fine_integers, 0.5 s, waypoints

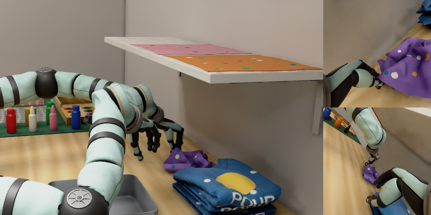R 652 -38 878, 23 16 -96, 79 55 28, 32, tips 13 17 104, 18 62 105, 4 61 106. L 802 148 804, 13 2 -99, -98 -17 -13, 0, tips 13 -39 105, 18 -46 106, 4 -36 104. Base. Camera 327 -1025 1232, 34 91 -23, 94 -34 3
65197,-3823,87755,13837,26514,3740,3156,1284,1719,10427,1776,6153,10547,355,6118,10551,80218,14814,80405,-23310,19517,-1238,0,1327,-3860,10487,1845,-4574,10637,362,-3595,10369,0,0,0

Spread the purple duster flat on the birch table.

65275,-3758,87823,13837,26512,3739,3154,1299,1675,10429,1773,6160,10545,356,6067,10523,79312,16732,82905,-21879,20027,-2325,0,1791,-7396,8451,1563,-2144,9356,505,-2715,9778,-11,21,12
